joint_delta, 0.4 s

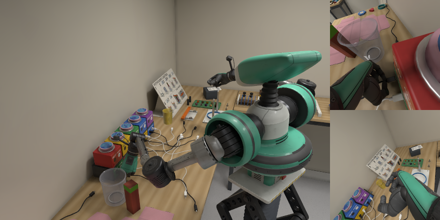R joints 61 78 -47 120 59 -49 115, 551 -243 362, 51 72 -47, 76 -63 -16, 16, tips 17 25 107, 17 69 108, 7 44 74, -10 40 66, -21 39 60. L joints 47 42 -51 75 34 -100 160, 533 387 23, 41 2 -91, 63 -73 27, 0, tips 15 -38 107, 19 -52 108, 7 -46 62, -10 -43 56, -22 -42 51. Torso joints 345. Base. Camera -451 842 895, 72 -54 -43, -62 -79 -4

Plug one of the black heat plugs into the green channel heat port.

R501496499498498498499501t500500500m500500500r500500500l500500500 L508495500482498506490500t504487493i503514491m500500500r500500500l501501501 B500500500
